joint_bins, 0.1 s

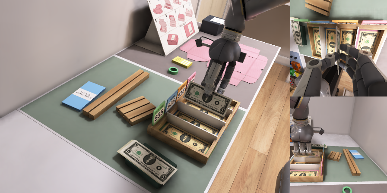R joints 23 16 -20 110 -2 83 17, 432 -225 116, 2 33 -94, -8 -94 -33, 0, tips 0 -10 174, 30 10 178, 0 12 177, -30 11 178. Torso joints 599. Camera 330 522 602, 33 -73 -60, -87 -48 10

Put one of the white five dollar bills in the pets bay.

128 131 128 131 132 121 128 0 128 128 128 128 128 128 128 128 128 128 128 128 128
